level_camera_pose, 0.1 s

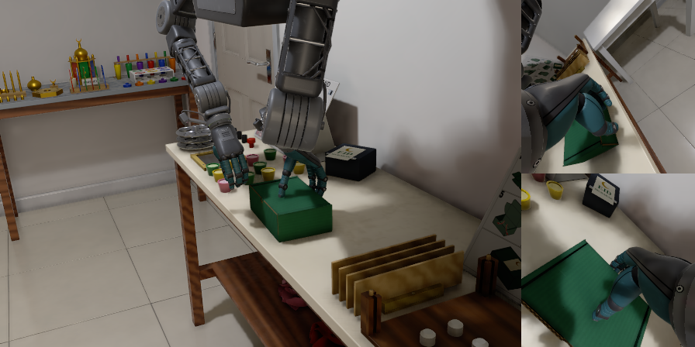R 67 554 1345, -18 98 -11, 82 21 53, 88, tips 15 -3 125, 21 99 125, 4 99 126, -12 100 122. L -106 518 1358, 9 99 9, -36 -5 93, 36, tips 15 -21 124, 21 -72 126, 4 -72 125, -13 -72 121. Base. Camera 1427, -2 35 94, 100 5 0
R517638586482598489582521553088t500500500i500500500m500500500r500500500 L474630590509599509464495593036t500500500i500500500m500500500r500500500 B500500500

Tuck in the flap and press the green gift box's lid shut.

R516639586482598489582521553089t498497499i501498500 L473629590509599509464495593036i500499500
